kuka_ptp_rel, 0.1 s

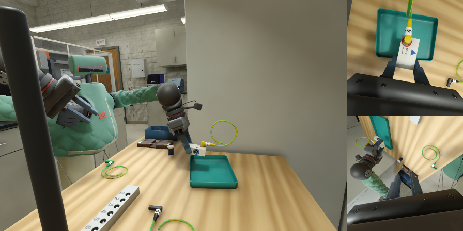R joints 61 120 -50 119 145 -64 58, 465 -609 246, 46 57 -68, -69 -26 -68, 24. L joints 99 -19 -90 61 -100 85 78, 755 -477 94, 34 -6 -94, -8 -100 3, 39. Torso joints 496. Camera 804 -1078 340, -16 97 -20, 99 16 -4

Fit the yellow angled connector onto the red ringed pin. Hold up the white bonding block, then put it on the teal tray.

L: PTP_REL {A1 -0.46, A2 -0.51, A3 -1.45, A4 -0.91, A5 -1.49, A6 -0.62, A7 1.28}
L: GRIP(0.8)
